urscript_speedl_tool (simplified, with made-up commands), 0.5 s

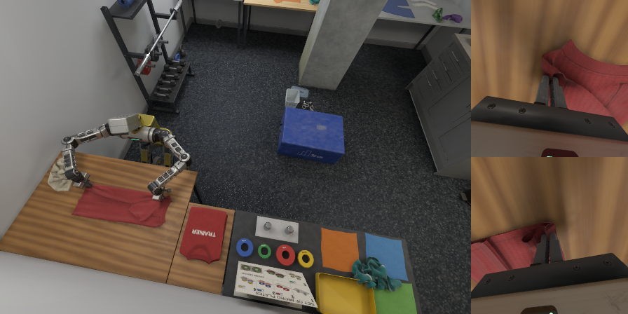R -1101 1517 578, -1 100 0, 17 0 99, 4. L -520 1516 486, 0 100 1, -17 1 -99, 6. Base. Camera 2361, 2 87 49, 100 -2 0

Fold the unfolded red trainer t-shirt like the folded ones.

right: speedl(in_tool([-0.009, 0.092, 0.001, 0.00, 0.00, 0.00]), a=5)
right: rq_move(255)
left: speedl(in_tool([0.010, -0.089, 0.001, 0.00, 0.00, 0.00]), a=5)
left: rq_move(243)
set_base([0.000, 0.000, 0.000])
